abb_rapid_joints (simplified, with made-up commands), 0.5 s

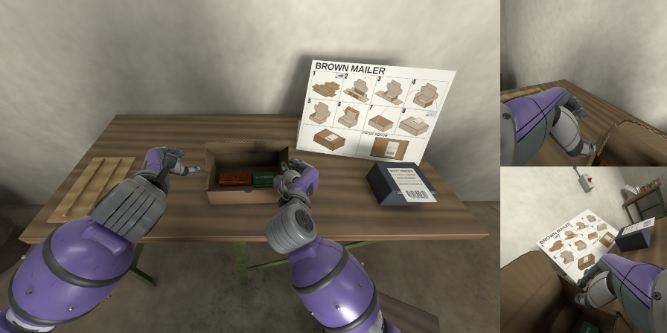R joints 29 13 -36 119 -47 -71 134, 528 -104 910, 87 33 -38, 35 -94 -1, 0, tips 18 38 124, 26 52 125, 4 52 123, -13 58 120. L joints 35 35 -28 137 -9 -81 108, 500 157 953, 63 -44 -64, -63 -78 -8, 49, tips 15 -15 124, 21 -79 126, 4 -80 125, -13 -79 122. Torso joints 426. Base. Head 0 48. Camera 167 0 1306, 67 0 -74, 0 -100 0
T_ROB_R: MoveAbsJ [29.3,13.3,-35.5,119.2,-46.7,-71.3,133.6], v10, fine, tool0;
T_ROB_R: g_MoveTo 0.0;
T_ROB_R: Set_thumb [18.4,38.3,124.4];
T_ROB_R: Set_index [26.3,51.9,125.3];
T_ROB_R: Set_middle [4.1,51.5,123.2];
T_ROB_R: Set_ring [-12.5,58.1,120.5];
T_ROB_L: MoveAbsJ [34.9,35.2,-27.6,137.1,-8.8,-80.9,108.4], v10, fine, tool0;
T_ROB_L: g_MoveTo 49.2;
T_ROB_L: Set_thumb [15.1,-15.0,124.5];
T_ROB_L: Set_index [21.1,-78.9,125.5];
T_ROB_L: Set_middle [4.2,-79.5,125.3];
T_ROB_L: Set_ring [-12.6,-79.2,121.7];
Set_torso [426.1];
Set_base [0.0,0.0,0.0];
Set_head [0.0,48.1];

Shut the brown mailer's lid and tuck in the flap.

T_ROB_R: MoveAbsJ [29.2,13.6,-35.5,119.1,-46.6,-70.9,133.7], v10, fine, tool0;
T_ROB_R: Set_thumb [16.5,58.4,116.3];
T_ROB_R: Set_index [20.0,36.9,118.4];
T_ROB_R: Set_middle [4.3,49.8,122.3];
T_ROB_R: Set_ring [-12.2,58.4,120.5];
T_ROB_L: MoveAbsJ [53.0,42.8,-27.2,134.3,16.3,-84.8,88.6], v150, fine, tool0;
T_ROB_L: g_MoveTo 51.8;
T_ROB_L: Set_thumb [15.2,-13.5,124.4];
T_ROB_L: Set_index [21.0,-80.0,125.4];
T_ROB_L: Set_middle [4.2,-80.7,125.2];
T_ROB_L: Set_ring [-12.6,-80.7,121.7];
Set_base [-0.1,0.0,0.0];
Set_head [0.0,47.9];
